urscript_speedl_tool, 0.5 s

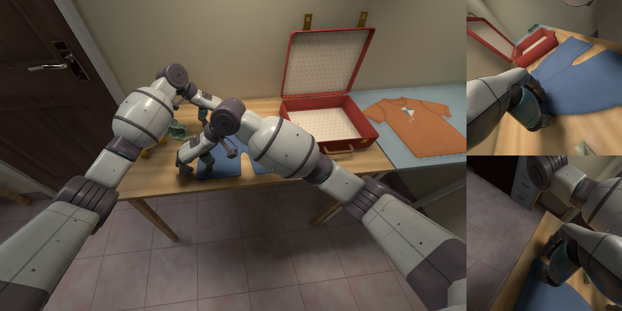R -122 574 351, 1 100 0, -99 1 -11, 36, tips 21 30 153, 30 86 155, 6 86 154. L -73 578 574, 5 100 0, -99 5 -12, 36, tips 21 -29 153, 30 -86 155, 6 -86 154. Base. Head -6 54. Camera 600, 0 81 59, 100 0 0

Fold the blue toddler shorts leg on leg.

speedl(in_tool([0.001, 0.000, 0.006, 0.00, 0.00, 0.00]), a=5) # right
rq_move(178) # right
set_thumb([0.000, 0.000, 0.000]) # right
set_index([0.000, 0.000, 0.000]) # right
set_middle([0.000, 0.000, 0.000]) # right
speedl(in_tool([0.000, 0.000, 0.002, 0.00, 0.00, 0.00]), a=5) # left
rq_move(177) # left
set_thumb([0.000, 0.000, 0.000]) # left
set_index([0.000, 0.000, 0.000]) # left
set_middle([0.000, 0.000, 0.000]) # left
set_base([0.000, 0.000, 0.000])
set_head([0.00, 0.00])
